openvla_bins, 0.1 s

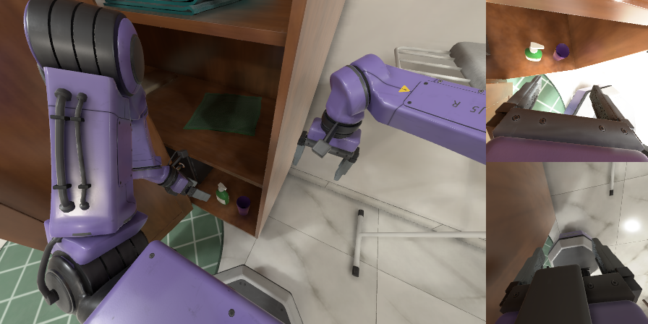R 191 11 447, 0 65 76, 88 35 -30, 94. L -164 105 648, 54 43 72, 64 35 -68, 94. Camera 1018, 0 -65 -76

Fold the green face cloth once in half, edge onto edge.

128 128 128 128 128 128 255 127 112 115 130 125 132 254
